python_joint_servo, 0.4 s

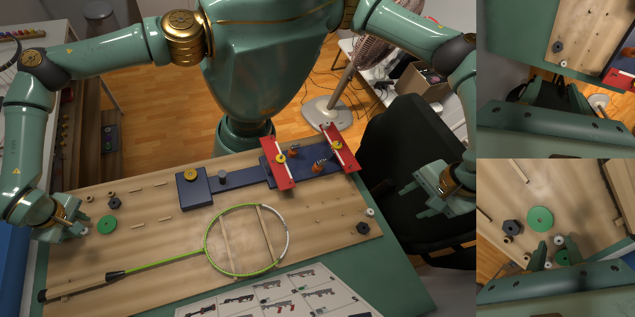R joints 92 95 -101 79 -109 84 -101, 340 -658 70, -1 2 -100, 86 -51 -1, 36. L joints 105 22 -94 63 130 -109 -15, 626 166 193, 0 0 -100, -100 1 0, 53. Torso joints 261. Base. Camera 631 -325 733, -45 21 -87, 37 93 3
right.servo_j([1.604, 1.656, -1.769, 1.382, -1.897, 1.465, -1.757])
right.gripper.move(0.036)
left.servo_j([1.839, 0.384, -1.646, 1.094, 2.262, -1.899, -0.260])
left.gripper.move(0.053)
torso.move(0.261)
base.move(0.000, 0.000, 0.000)

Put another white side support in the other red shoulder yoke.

right.servo_j([1.605, 1.623, -1.830, 1.309, -1.844, 1.394, -1.777])
left.servo_j([1.836, 0.382, -1.646, 1.090, 2.260, -1.897, -0.264])
torso.move(0.262)
